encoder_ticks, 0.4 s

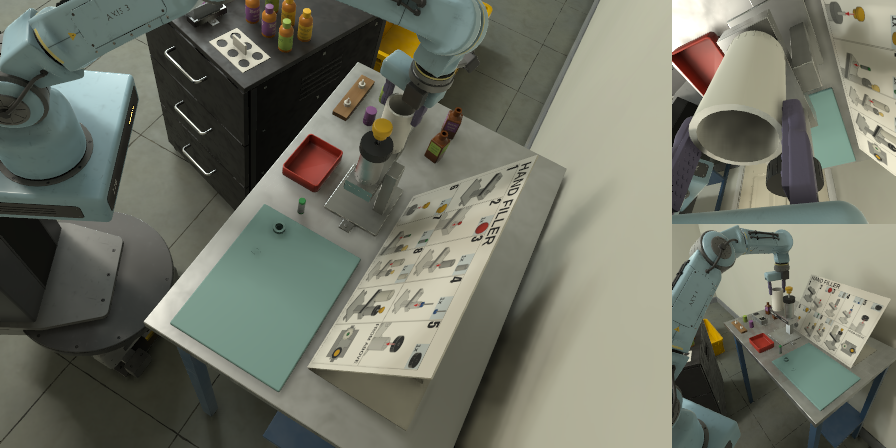R joints -11 52 -34 51 -5 99 87, 717 -24 1035, 0 0 -100, 74 -67 0, 54. Torso joints 500. Base. Camera 480 -621 1689, 13 50 -86, 99 -2 14
1923,2642,1664,2631,1997,3179,3035,54,500,0,0,2048

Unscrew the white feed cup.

1961,2635,1810,2601,1893,3172,2533,44,500,0,0,2048
